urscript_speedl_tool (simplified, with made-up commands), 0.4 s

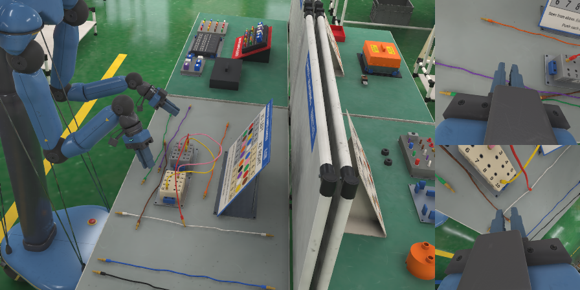R -182 1024 1369, 39 89 -23, 72 -45 -52, 16. L -120 1090 1850, 81 58 -9, -11 0 -99, 12. Base. Camera 1189, 3 56 83, 100 -6 0

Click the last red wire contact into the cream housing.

right: speedl(in_tool([-0.010, 0.107, 0.096, 0.13, -0.39, -0.55]), a=5)
right: rq_move(213)
left: speedl(in_tool([0.000, 0.000, 0.000, 0.00, 0.00, 0.00]), a=5)
left: rq_move(222)
set_base([0.000, 0.000, 0.000])
